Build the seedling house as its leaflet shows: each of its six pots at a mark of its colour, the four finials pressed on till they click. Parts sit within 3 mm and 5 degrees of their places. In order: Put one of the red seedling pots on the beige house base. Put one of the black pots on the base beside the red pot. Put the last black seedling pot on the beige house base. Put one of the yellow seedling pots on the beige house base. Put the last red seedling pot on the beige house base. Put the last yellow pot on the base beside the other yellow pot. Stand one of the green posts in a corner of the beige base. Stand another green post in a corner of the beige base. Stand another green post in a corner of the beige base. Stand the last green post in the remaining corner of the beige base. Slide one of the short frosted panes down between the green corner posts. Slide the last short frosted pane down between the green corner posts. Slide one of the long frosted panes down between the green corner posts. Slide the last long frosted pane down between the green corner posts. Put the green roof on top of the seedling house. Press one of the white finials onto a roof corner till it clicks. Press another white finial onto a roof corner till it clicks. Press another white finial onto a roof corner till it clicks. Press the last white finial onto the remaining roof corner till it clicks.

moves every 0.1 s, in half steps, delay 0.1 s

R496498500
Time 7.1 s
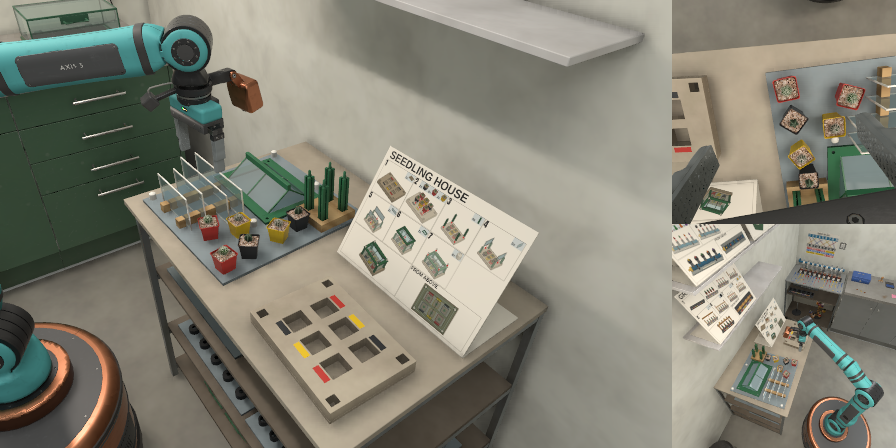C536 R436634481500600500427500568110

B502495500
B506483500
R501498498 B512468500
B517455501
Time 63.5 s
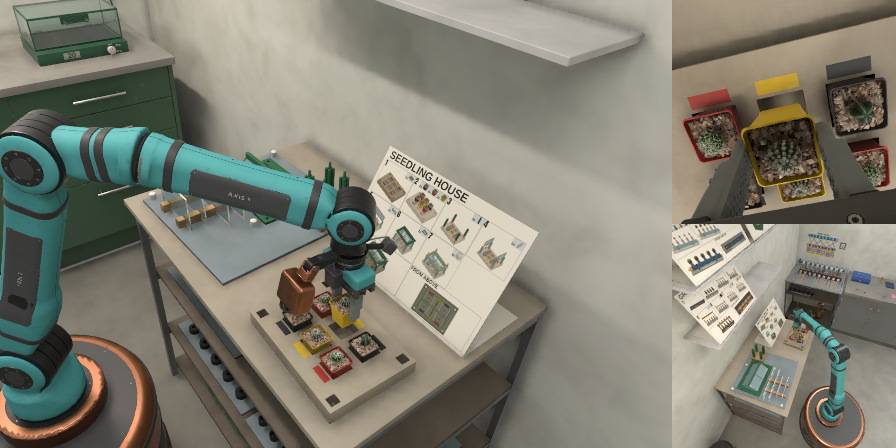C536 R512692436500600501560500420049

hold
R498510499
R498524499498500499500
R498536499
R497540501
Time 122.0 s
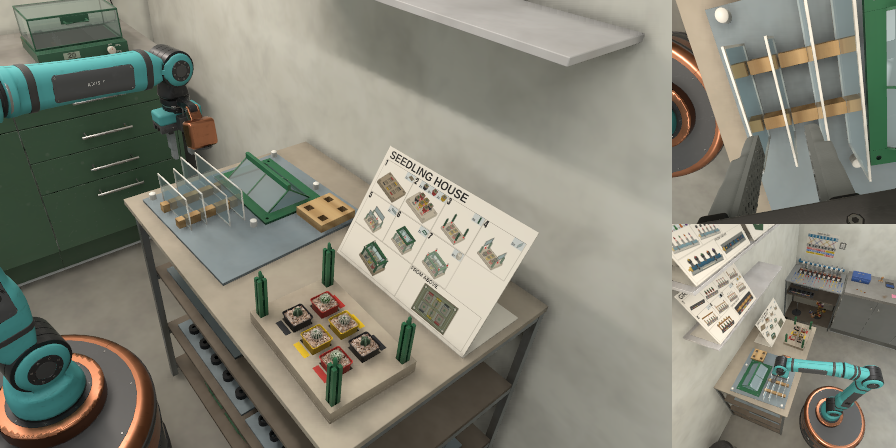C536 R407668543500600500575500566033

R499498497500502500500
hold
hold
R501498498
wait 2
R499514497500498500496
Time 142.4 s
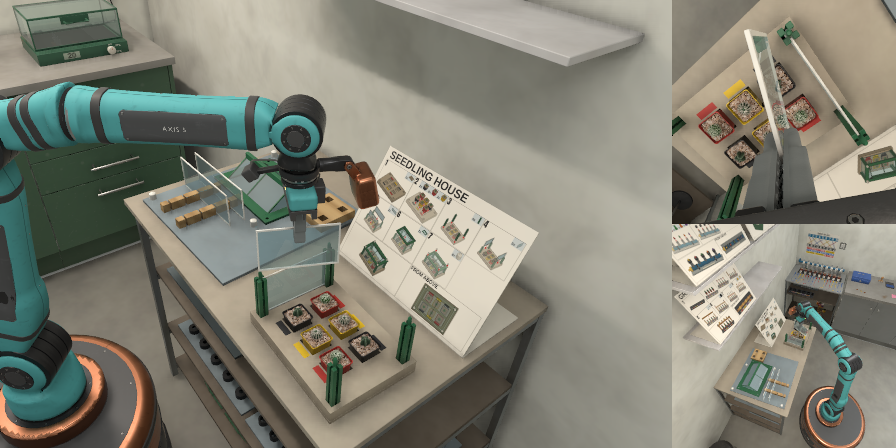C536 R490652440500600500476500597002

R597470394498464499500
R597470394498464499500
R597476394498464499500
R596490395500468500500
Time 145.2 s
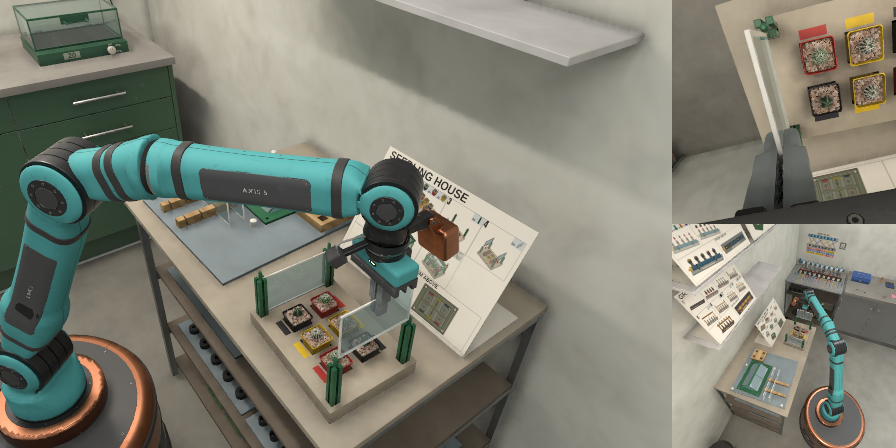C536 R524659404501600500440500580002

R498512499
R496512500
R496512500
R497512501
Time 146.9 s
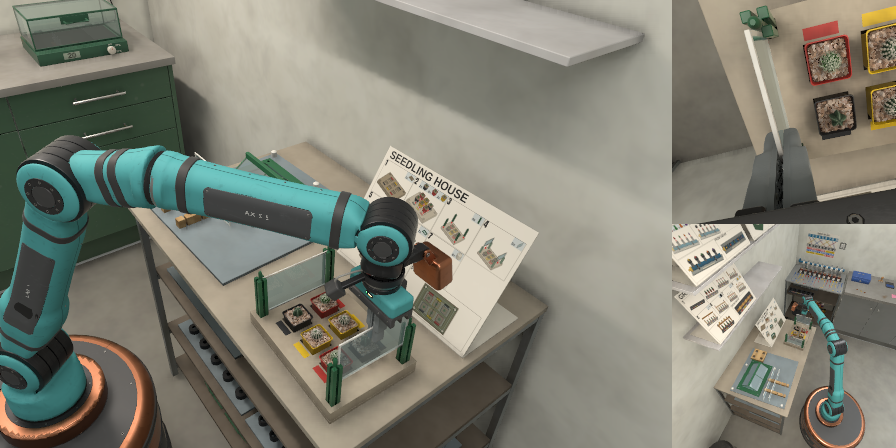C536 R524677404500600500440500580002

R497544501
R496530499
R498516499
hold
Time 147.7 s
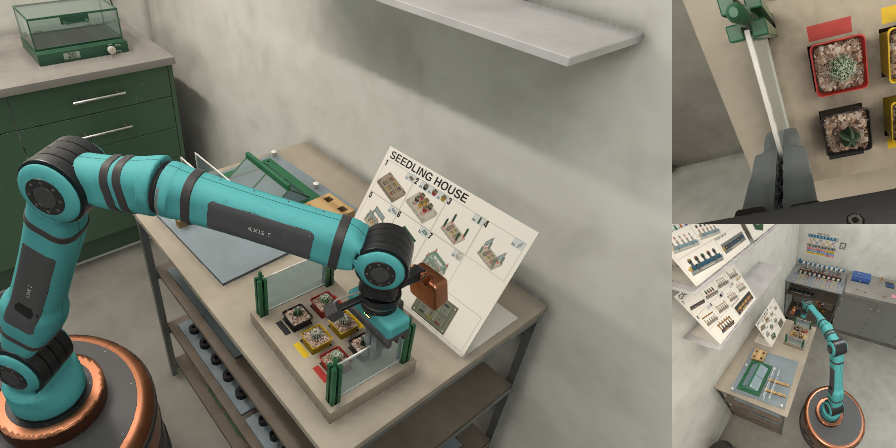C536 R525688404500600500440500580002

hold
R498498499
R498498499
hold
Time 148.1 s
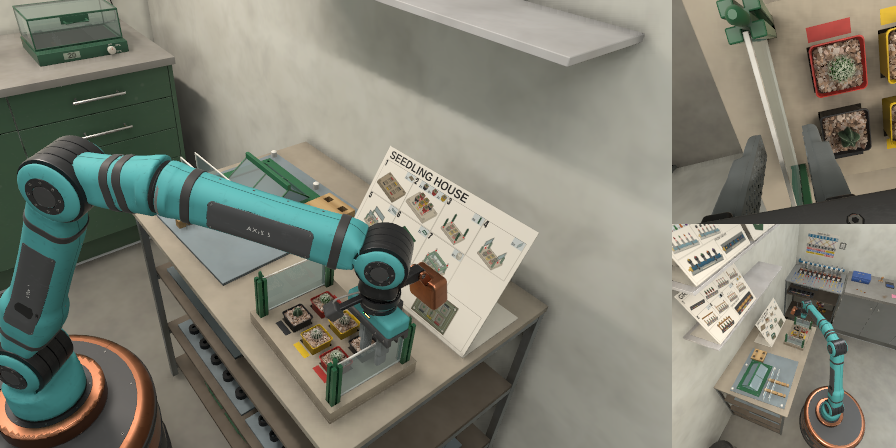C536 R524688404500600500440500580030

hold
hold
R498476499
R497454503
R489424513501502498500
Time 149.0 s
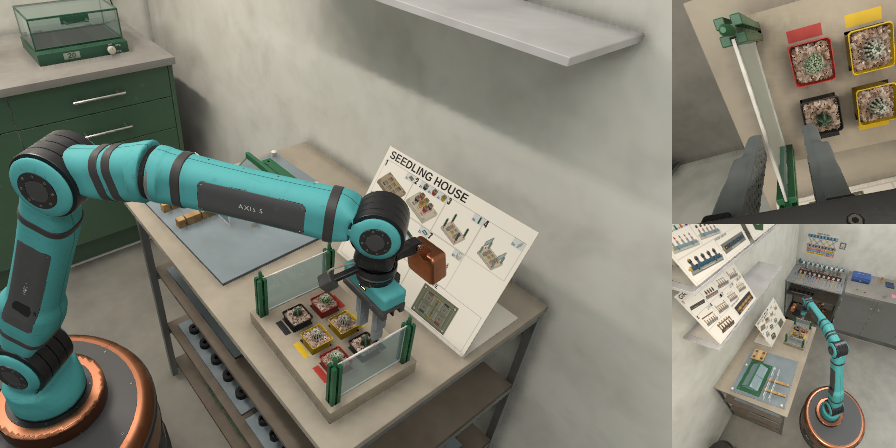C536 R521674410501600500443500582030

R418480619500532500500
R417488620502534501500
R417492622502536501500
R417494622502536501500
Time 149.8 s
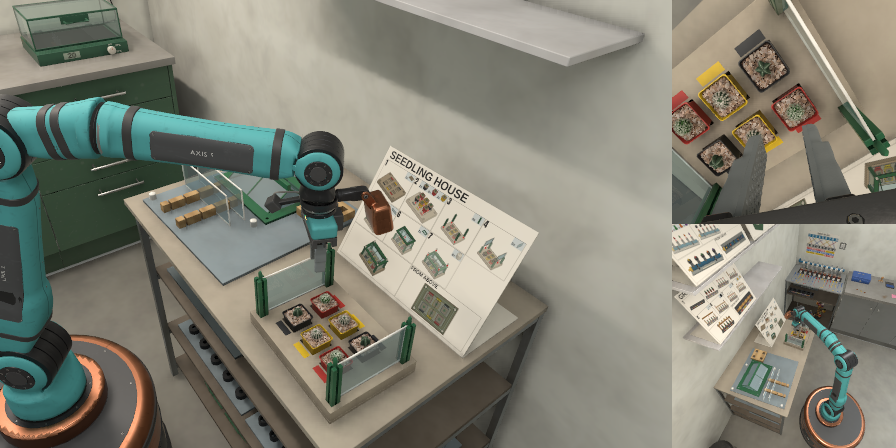C536 R496671449500600499477501597030

R417494622503538499500
R417494622503536499500
R417494622502536501500
R417492622502536501500
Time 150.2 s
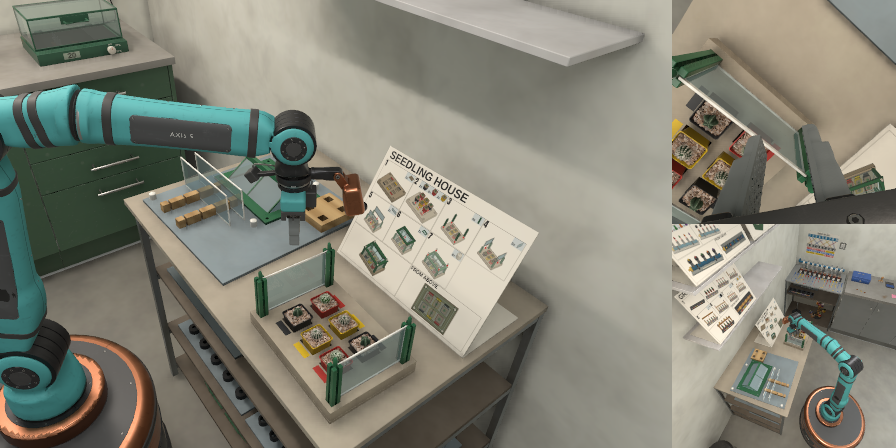C536 R483670468501600500498500600030

R419492623502536501500
R417494622500536500500
R417494620500536500500
R417494620500536500500
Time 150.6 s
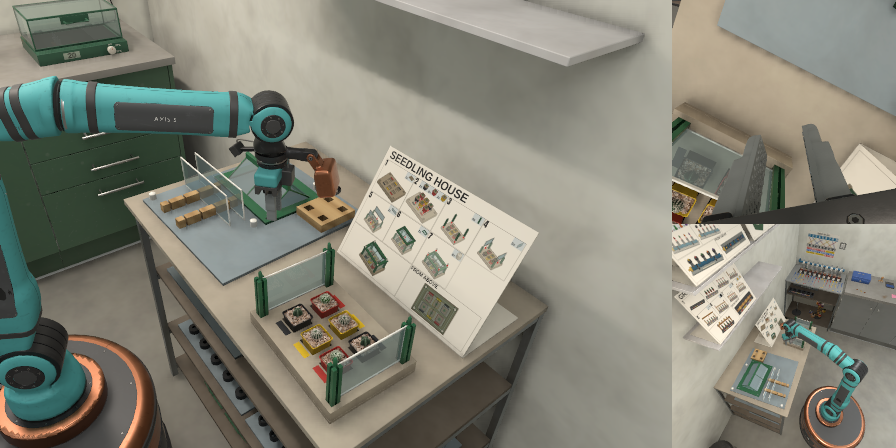C536 R470669488501600499519500598030

R419494621502536501500
R417494622502536501500
R417494622502536501500
R417494622502536501500
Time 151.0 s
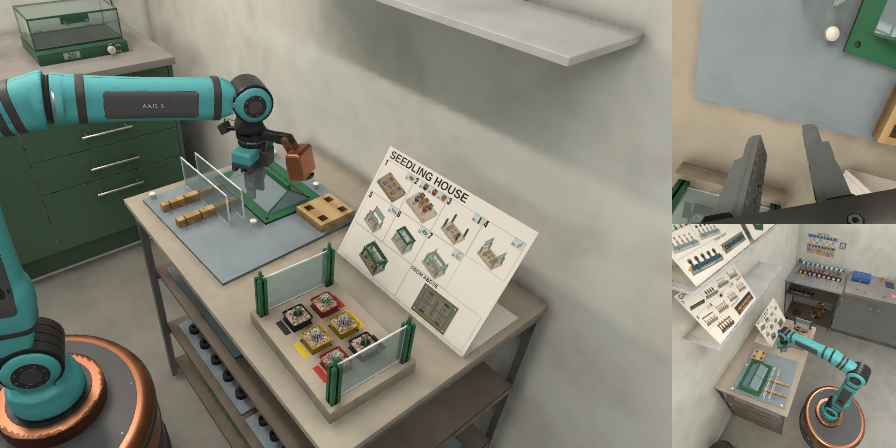C536 R457669507501600499538500592030

R419494623502536501500
R419494623502536501500
R419494623502536501500
R419494623502536501500
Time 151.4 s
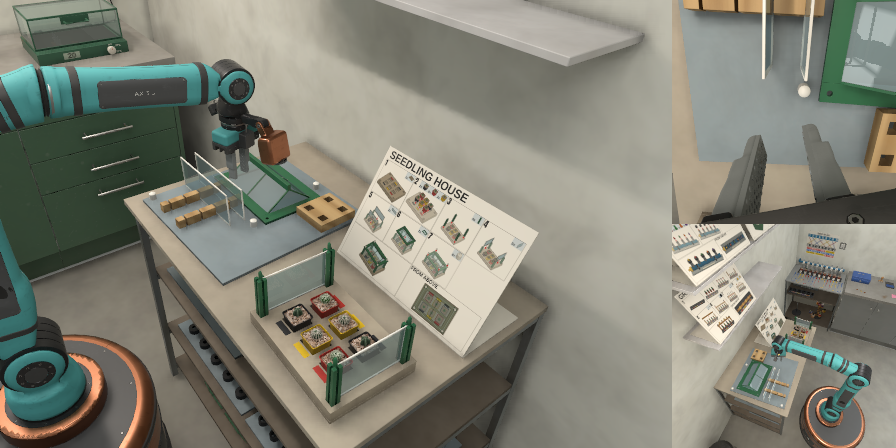C536 R444668527501600499557500583030

R419494621502536501500
R421494617502530501500
R425494611502524501500
R439494592502516501500
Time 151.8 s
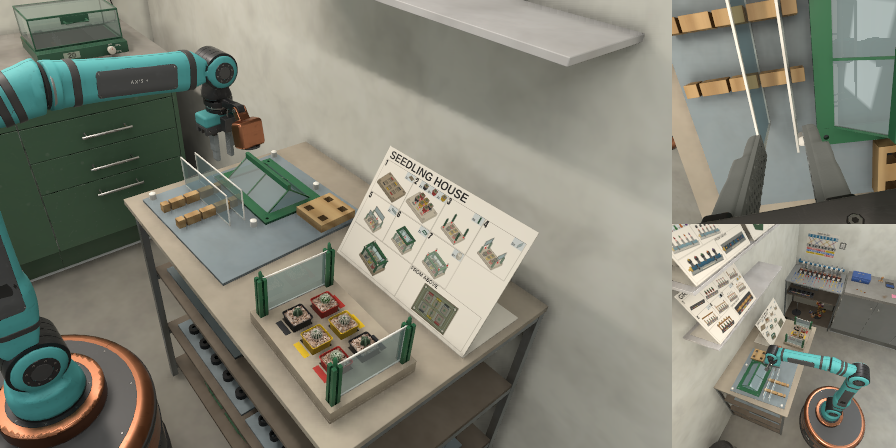C536 R431668547501600499571500570030

R455496568
R474498539501504503500
R487498518
hold
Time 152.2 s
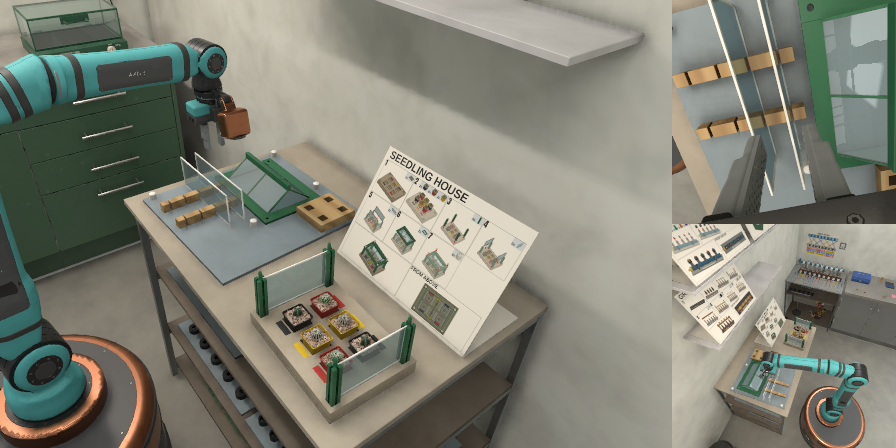C536 R424668557500600499575500566030

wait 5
R501498498
hold
hold
R501514498
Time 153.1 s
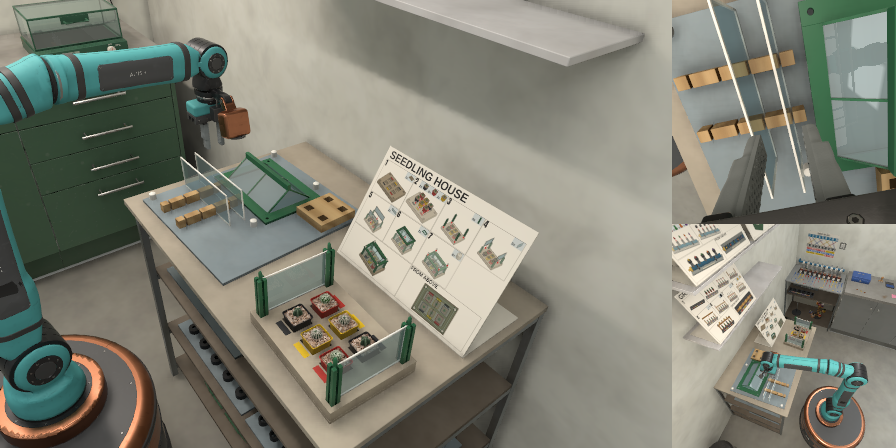C536 R424668558500600500575500566030

R501532498
R502560501
R502576501
R500578500
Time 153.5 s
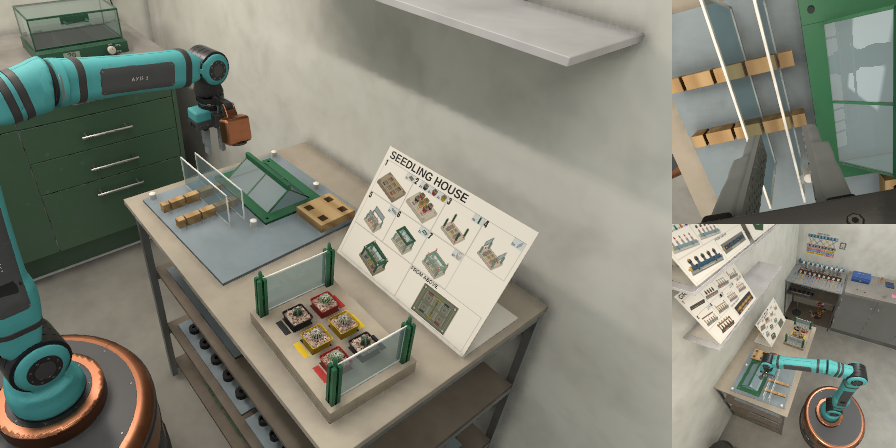C536 R424674558500600500575500566030

R500566500
R498550499
R498538499
R499532497
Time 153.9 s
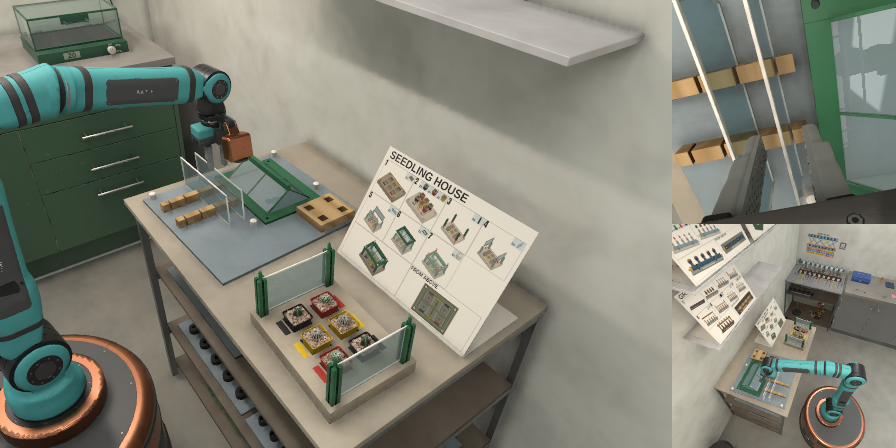C536 R424685558500600500575500566030

R499530497
R499530497
R498528499
R498526499
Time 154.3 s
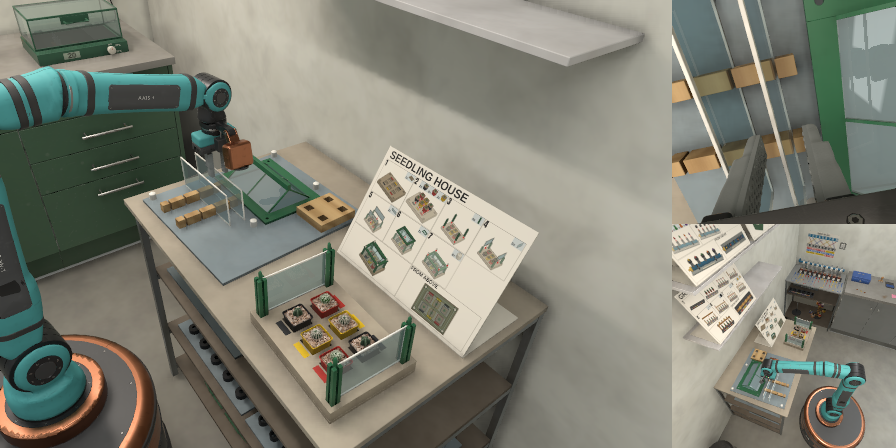C536 R424690558500600500575500566030

R500524500
R498516499
hold
hold
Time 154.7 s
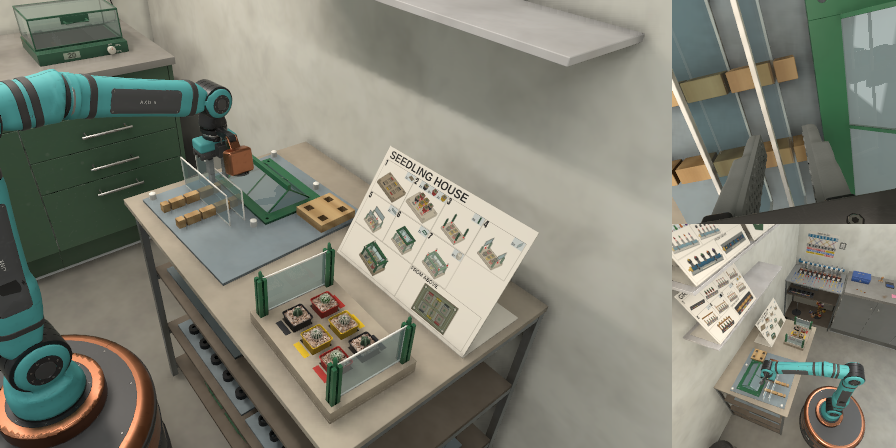C536 R424694558500600500575500566030

R499498497
hold
hold
R500498500501500498470
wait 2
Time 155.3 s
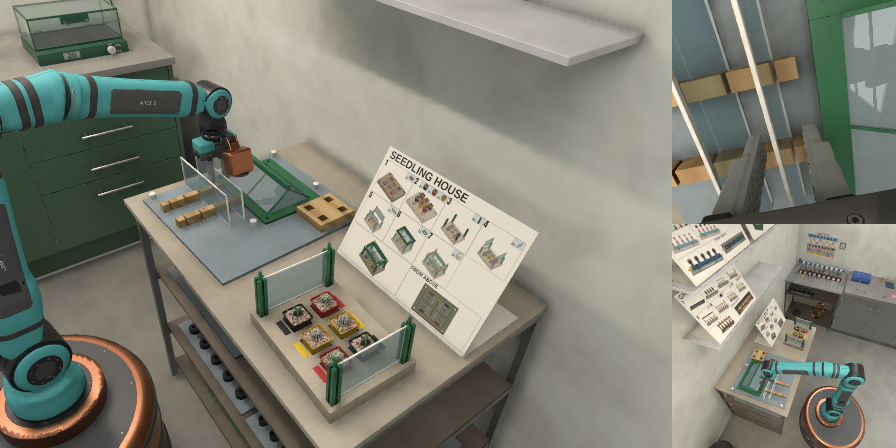C536 R424694558500600500575500566022

hold
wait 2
R499478497
R499454497
R502416494500502500500
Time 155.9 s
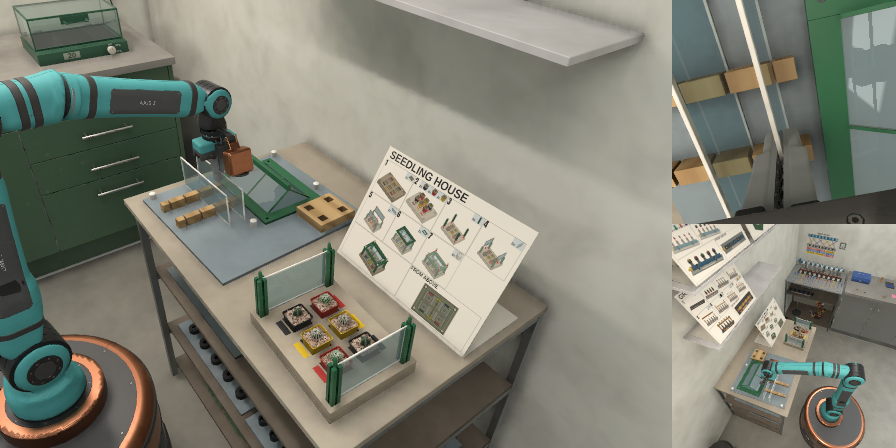C536 R424694558500600500575500566002

R507388488
R522376472
R538376452
R558396428500502500500
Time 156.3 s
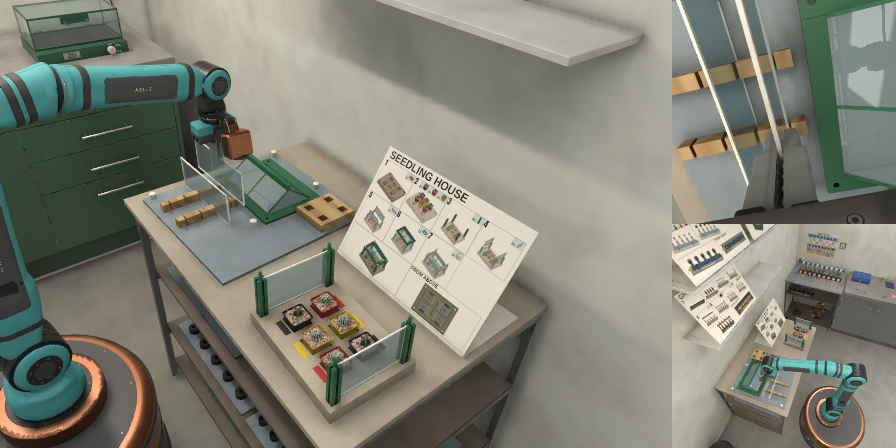C536 R425679557500600500576500565002

R573418410
R585446396
R592462390498502499500
R595474386498502499500
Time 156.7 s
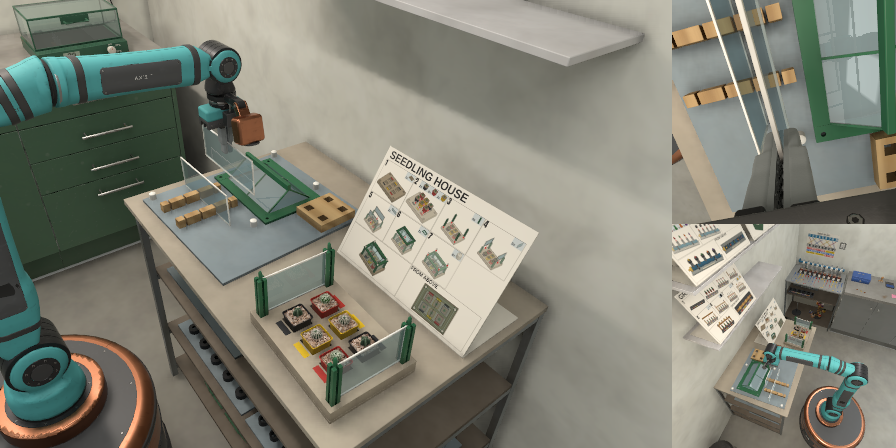C536 R436664544500600500576500565002

R596478385
R596480385498502499500
R594480384498504499500
R596480385
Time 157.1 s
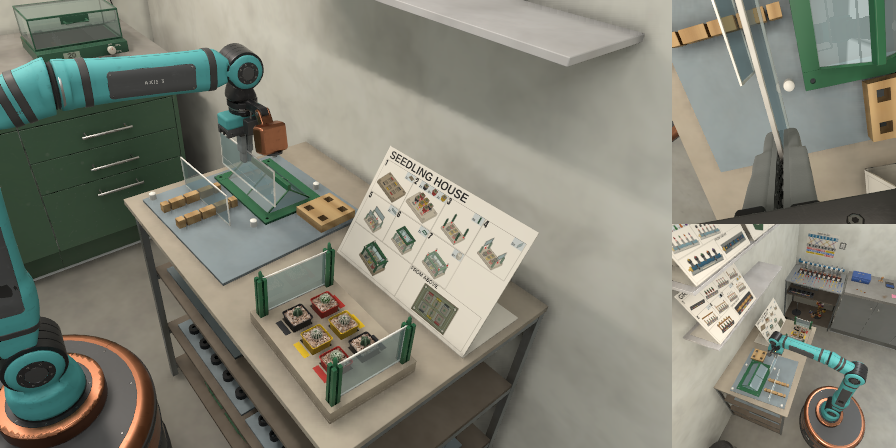C536 R452660526500600500577500564002

R596480385
R596480385
R595480386501502498500
R593480386
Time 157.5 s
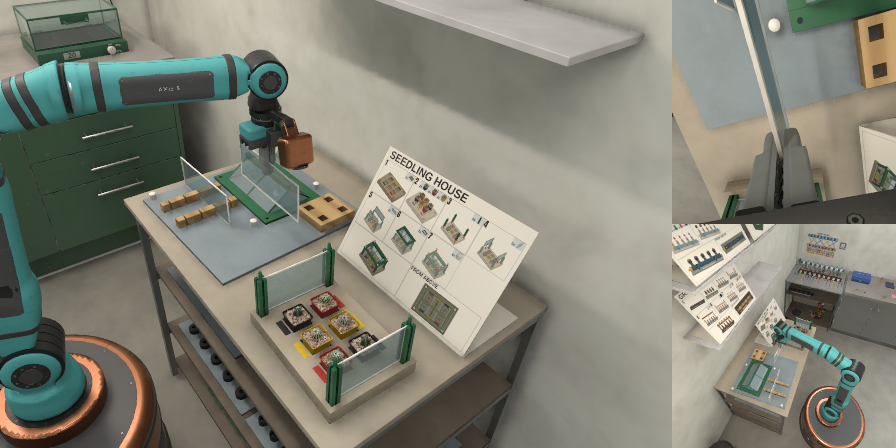C536 R467657508500600500578500563002

R595480386498504499500
R596480385
R595480386
R593480386498502499500
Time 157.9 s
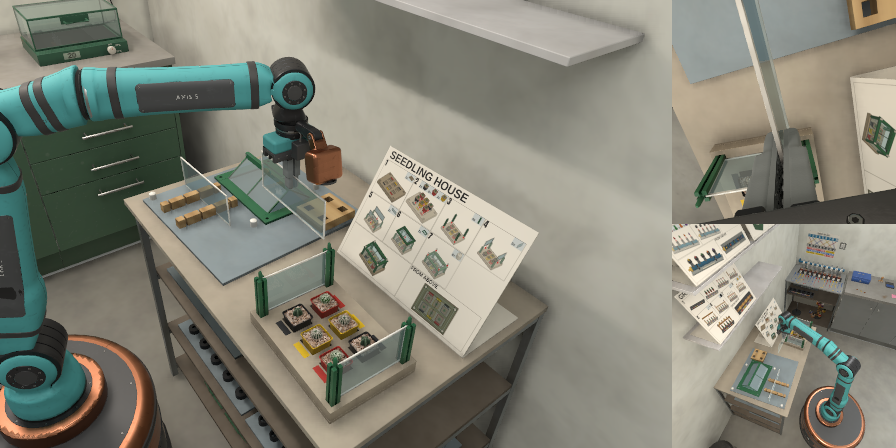C536 R483654490500600500579500562002

R593480386
R595480386501502498500
R595480386501502498500
R595482386498504499500
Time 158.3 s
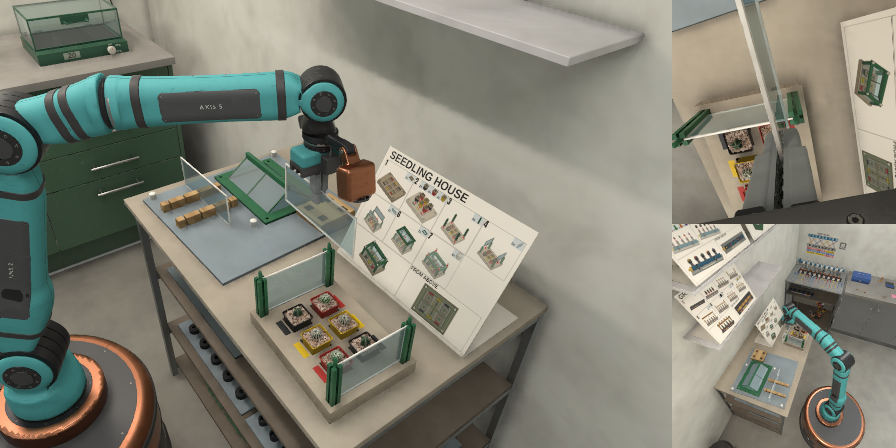C536 R498651471500600500579500561002

R593484386
R589492391498502499500
R582504399
R562518423
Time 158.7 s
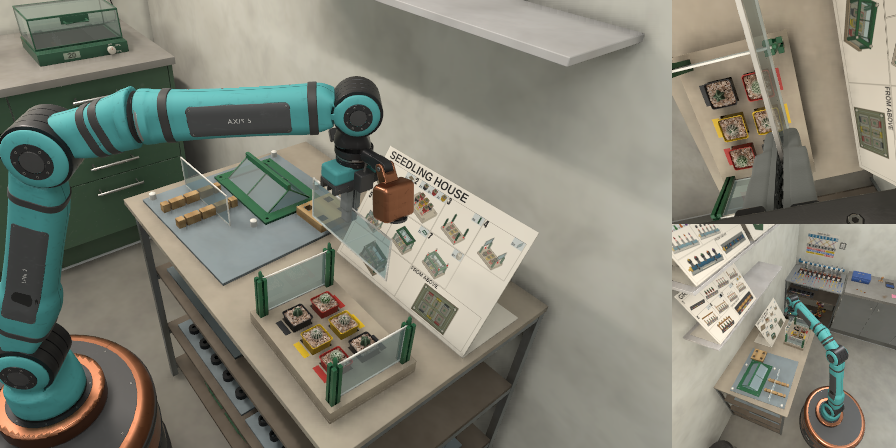C536 R514649453500600500580500560002

R538530450
R518536477
R504534491
R499524497
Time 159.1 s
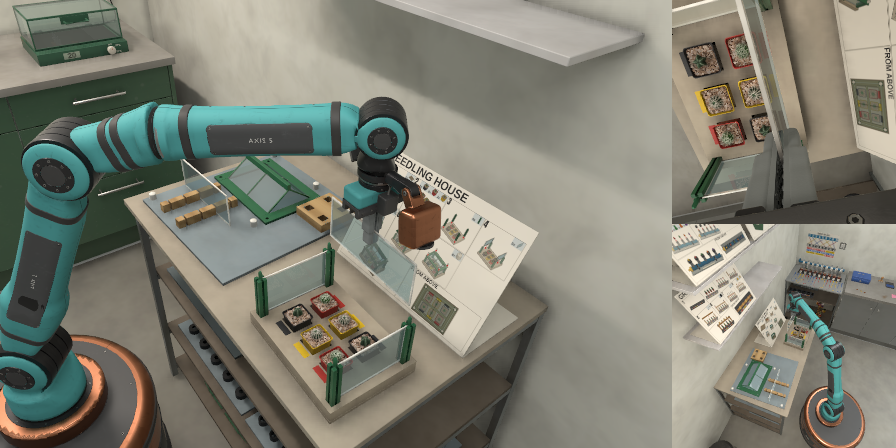C536 R522653443500600500580500560002

hold
hold
hold
hold
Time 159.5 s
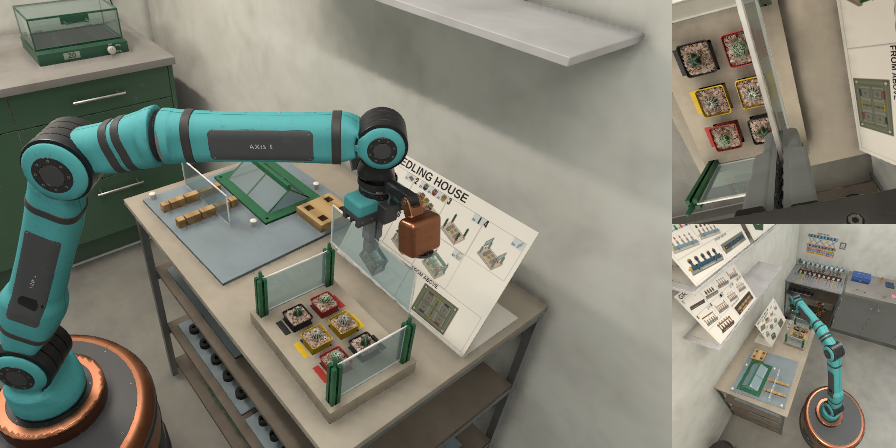C536 R522657443500600500580500560002

hold
R497496501500502500500
hold
hold
R496496500
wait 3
R496498500
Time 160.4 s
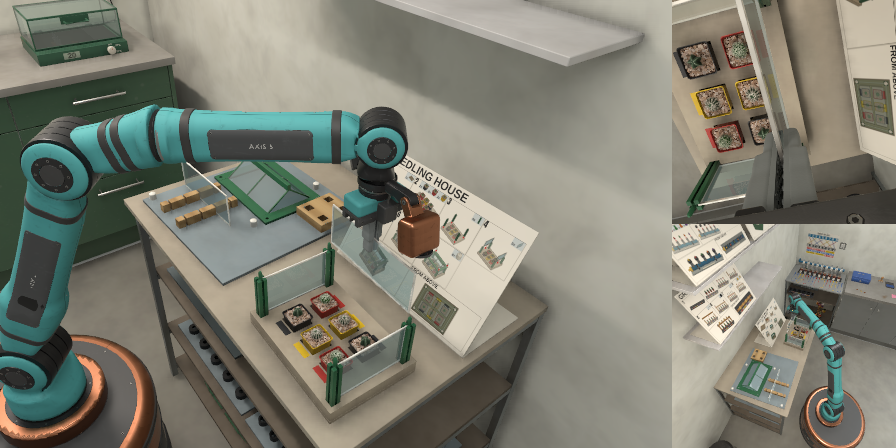C536 R522656443500600500581500559002

R496502500500498500500
R496506500
R497510501
R497512501
R498512499
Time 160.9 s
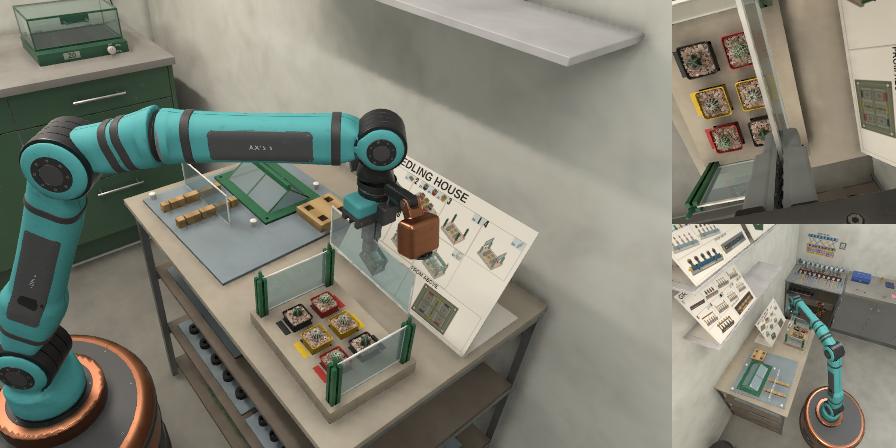C536 R522658443500600500580500560002

R498512499
R496510499
R496512500
R496512500
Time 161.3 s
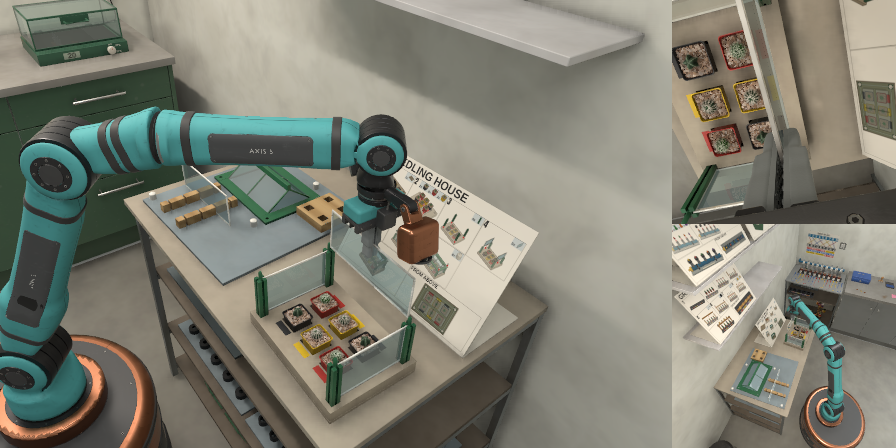C536 R522660443500600500580500560002

R497512501
R498512499
R498510499
R498508499
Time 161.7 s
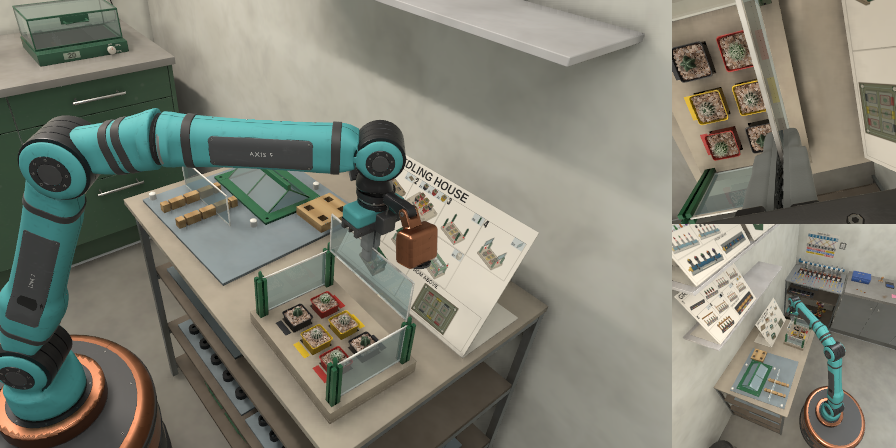C536 R522663443500600500580500560002

hold
hold
R496498500
hold
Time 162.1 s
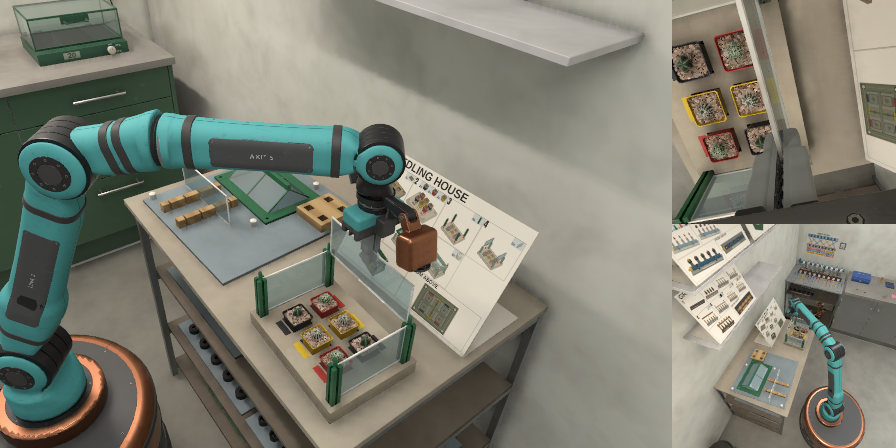C536 R522664443500600500580500560002

hold
R497508501
R498522499
R498546499
R498562499
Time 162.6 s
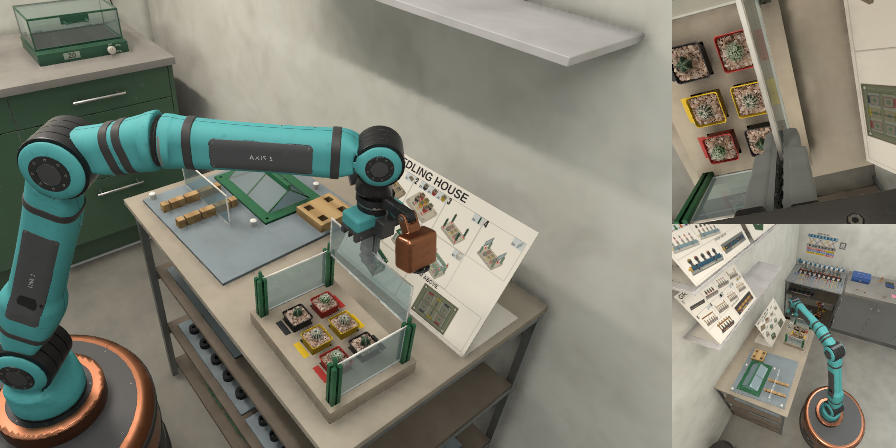C536 R522666443500600500580500560002

R496576500
R497580501
R496574500
R498560499
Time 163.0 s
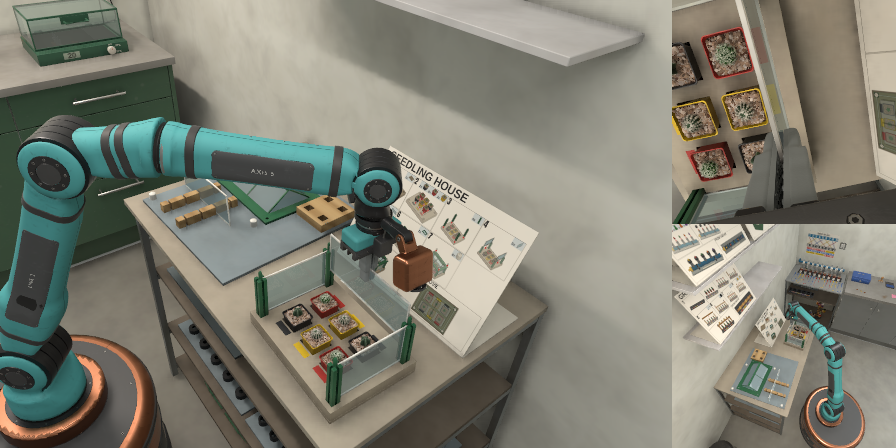C536 R522677443500600500580500560002

R496544499
R498530499
hold
R497506501
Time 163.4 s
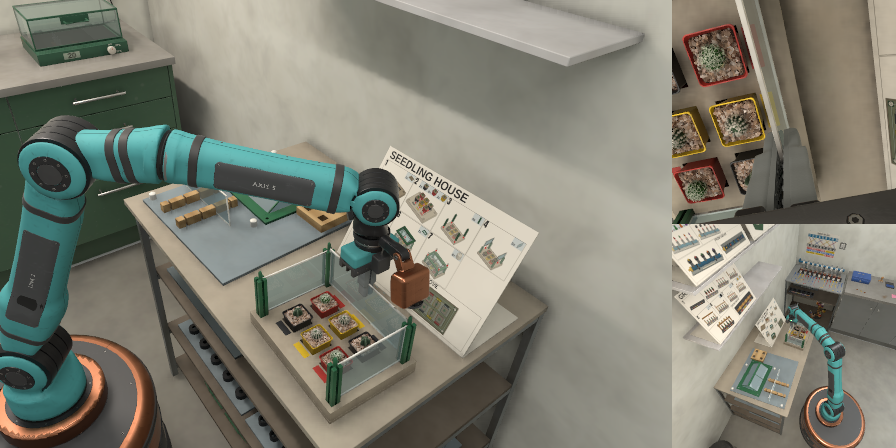C536 R522687443500600500580500560002

hold
hold
hold
R498498499500500500528
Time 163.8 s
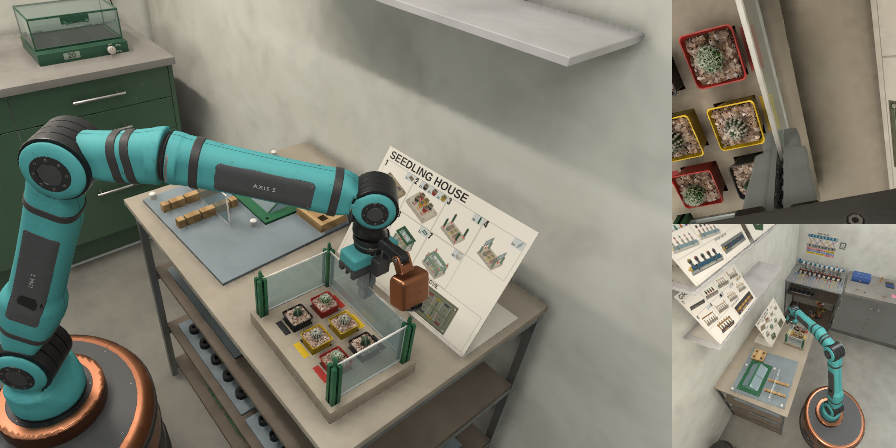C536 R522688443500600500580500560002

hold
hold
hold
hold
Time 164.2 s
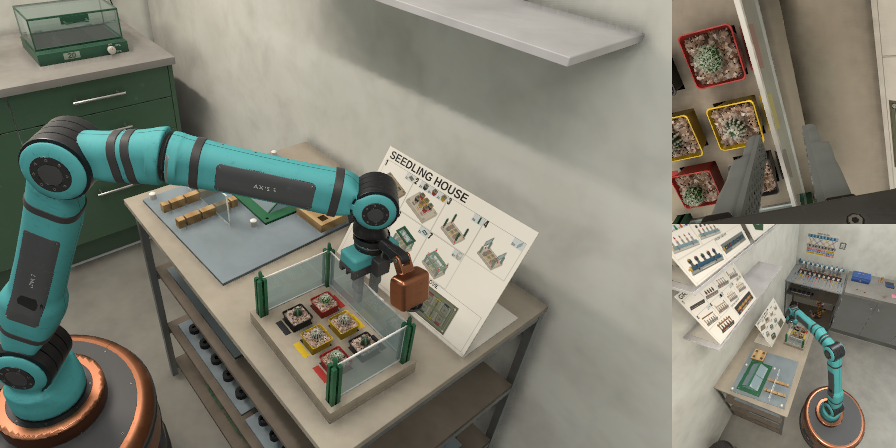C536 R522688443500600500580500560030

hold
R496476499
R495452502
R485422511
R470408527
R445418554
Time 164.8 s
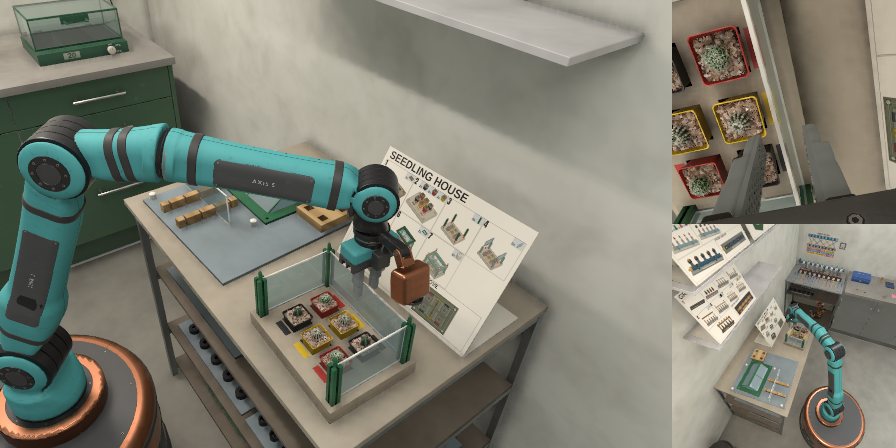C536 R522682443500600500580500560030

R421440577
R401466595500498500500
R394480603
R392490604
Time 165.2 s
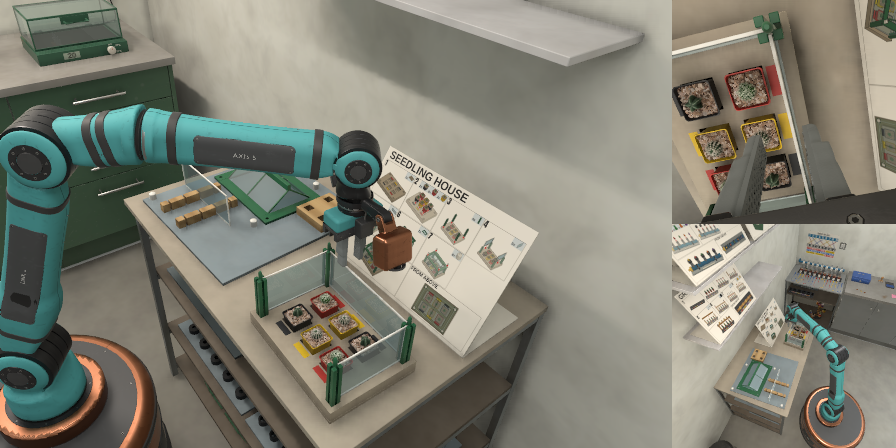C536 R512672454500600499580500560030

R393492605502498501500
R393494605502496501500
R393492605
R391492606
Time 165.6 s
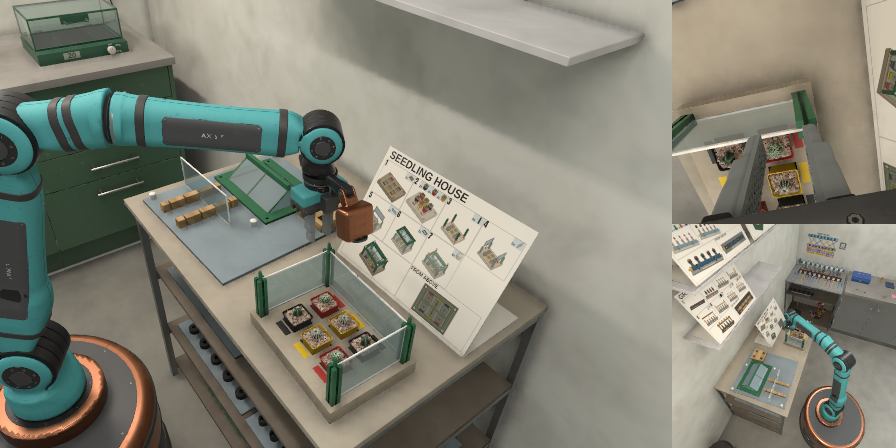C536 R495671471500600500579500561030

R391492606500498500500
R392494604
R393494605500498500500
R393494605502498501500
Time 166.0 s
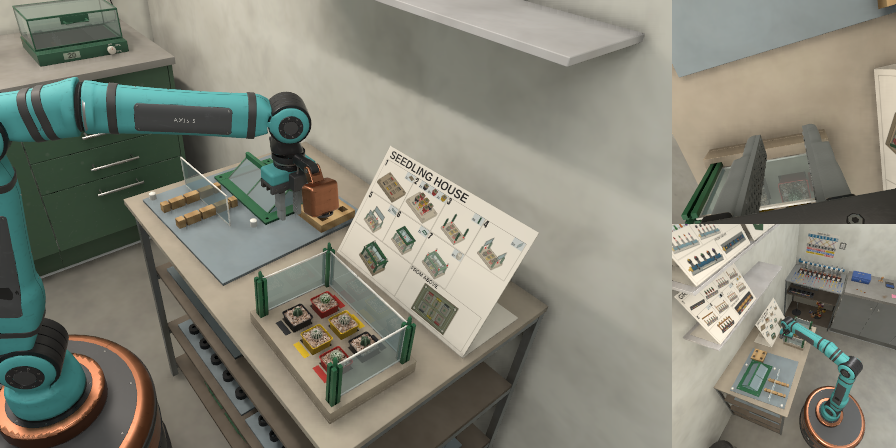C536 R478670488500600499578500562030

R393492607502496501500
R393492607
R393494607
R391494606502498501500
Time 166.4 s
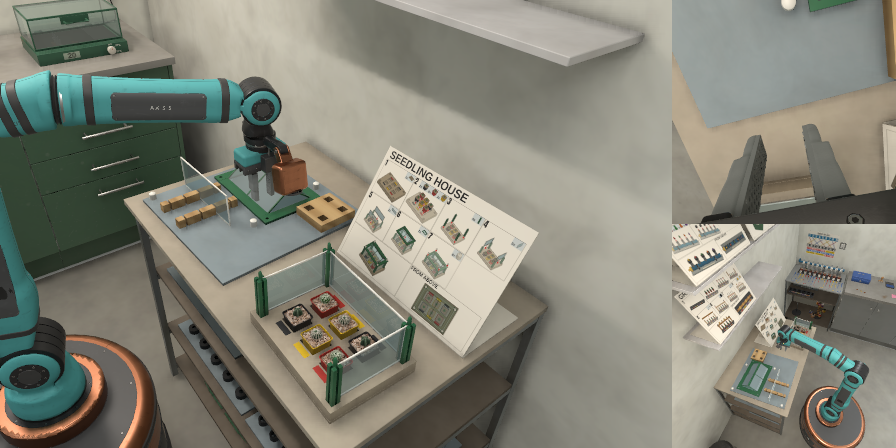C536 R461669505501600499577500563030

R393494605
R392492604502496501500
R393494605
R393494607
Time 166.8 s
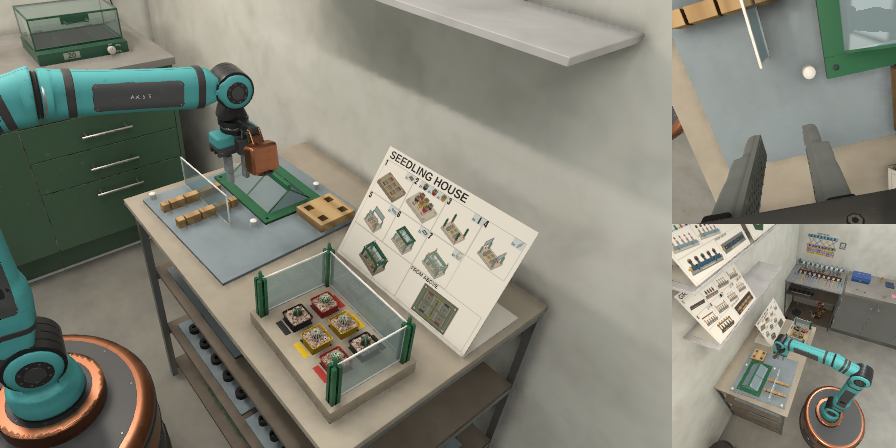C536 R444669522501600499577500564030

R393492607502498501500
R396494604
R403494596501498503500
R421496579501498503500
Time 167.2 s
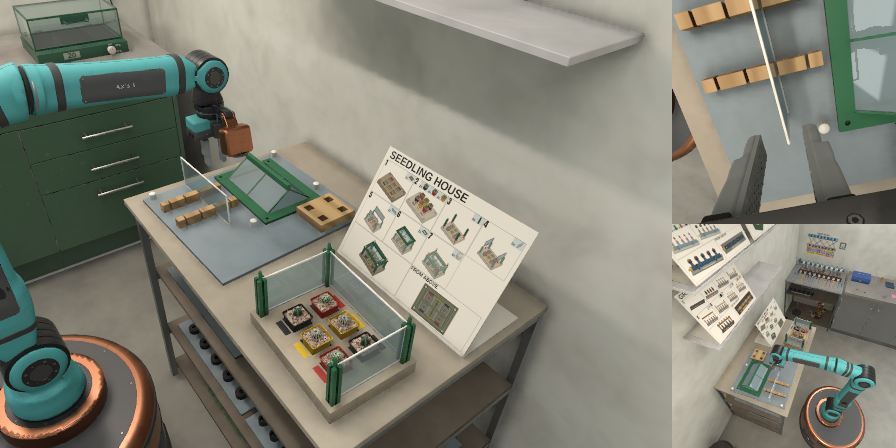C536 R427668539501600500576500565030

R440496561
R465496536
hold
R493498506
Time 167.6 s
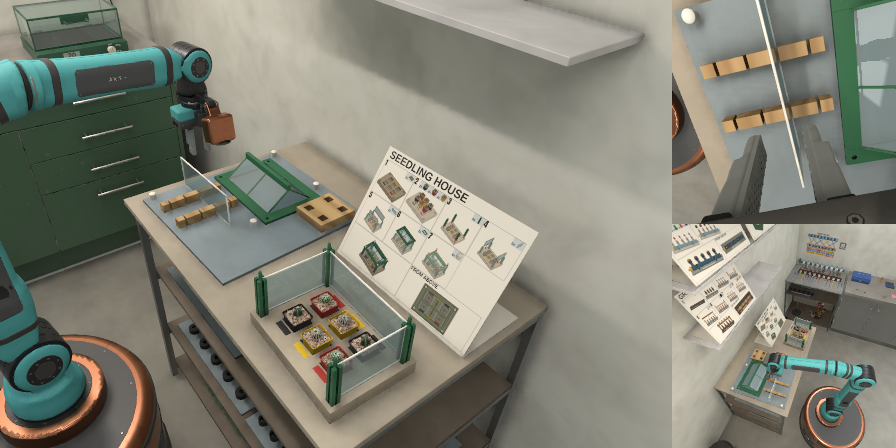C536 R416667550500600499575500566030

hold
R498498499
hold
hold
hold
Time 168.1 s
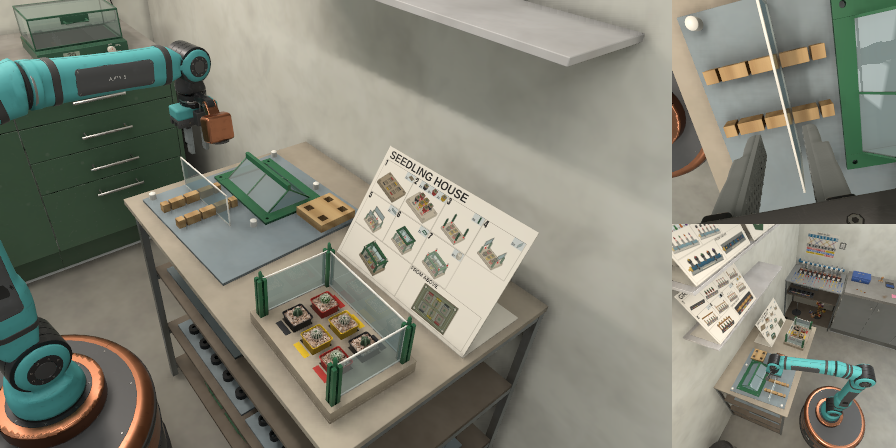C536 R415667551500600500575500566030

R501498496
hold
hold
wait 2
R498514499
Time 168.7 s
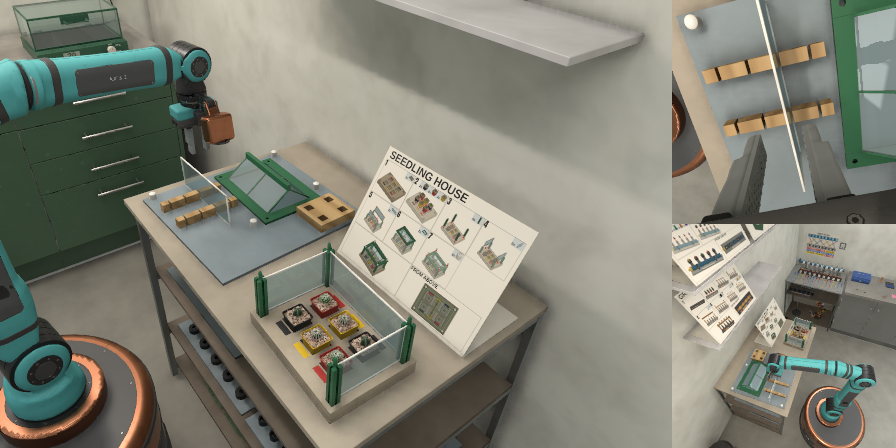C536 R415667550500600500575500566030

R498534499
R500560500
R500578500
R500576500
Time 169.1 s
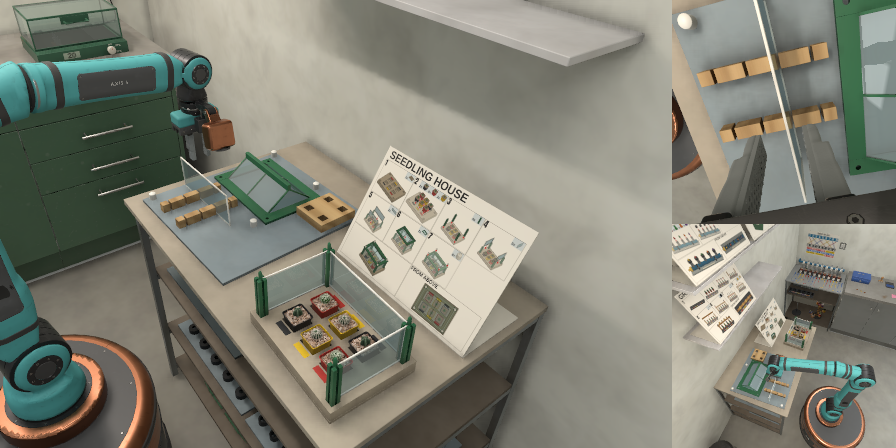C536 R416673550500600500575500566030

R500566500
R498550499
R500538500
R498532499
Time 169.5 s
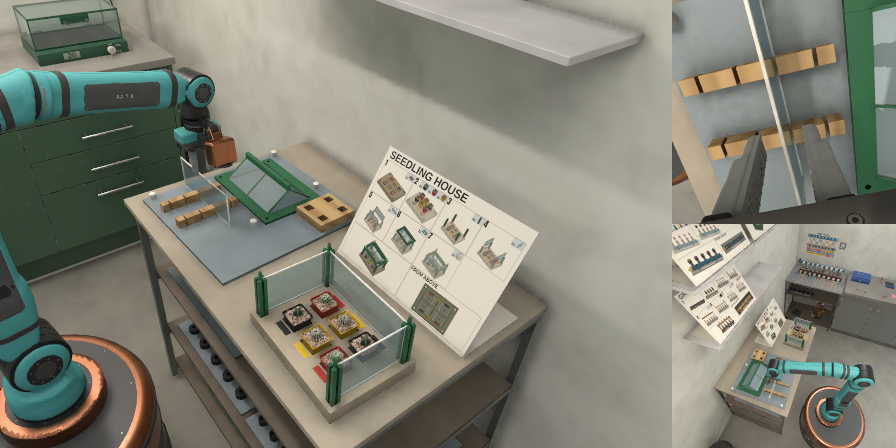C536 R416684551500600500575500566030

R498528499
R499528497
R499528497
R499528497
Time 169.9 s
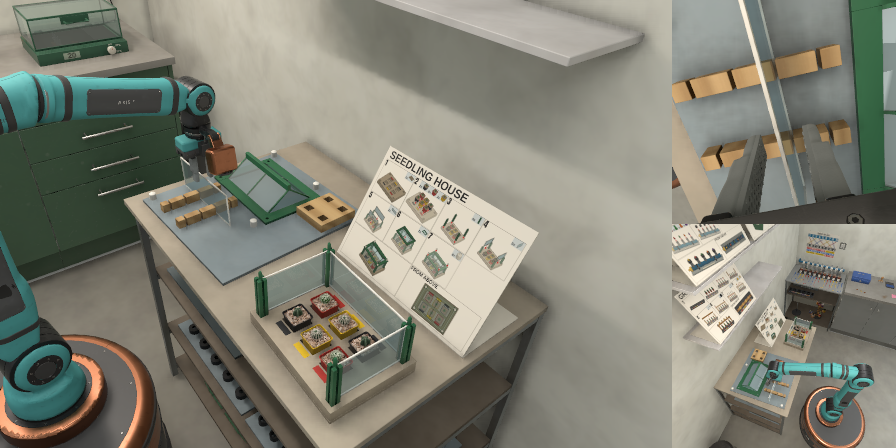C536 R416690551500600500575500566030

R500524500
R498516499
hold
hold
